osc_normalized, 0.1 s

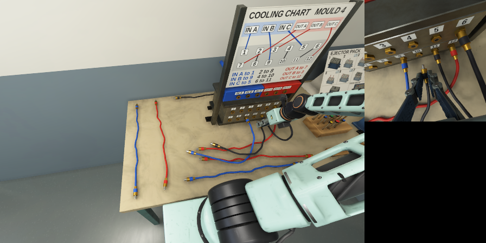R 420 -373 61, 41 0 -91, 1 -100 0, 15. Base. Head -9 50. Camera -5 123 690, 63 -10 -77, -16 -99 0

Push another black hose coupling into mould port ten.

[0.034, 0.005, 0.002, 0.001, 0.000, 0.012, 1.00, 0.000, 0.000, 0.000, 0.000, 0.000]
